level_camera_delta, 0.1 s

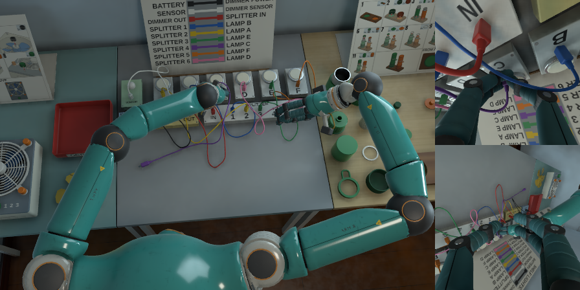R 182 1012 483, -71 71 -1, -69 -70 -19, 21, tips 0 -20 145, 12 18 146, -12 19 147. L -5 1215 685, 12 82 55, -89 -15 43, 0, tips 0 7 144, 12 1 144, -12 -13 148. Base. Camera 1270, 0 93 37, 100 0 0

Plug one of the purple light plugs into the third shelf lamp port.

R500501501500500500501t500501500i500499499m500500500 L500513499499500500500t500480489i500509495m500522490 B500500500
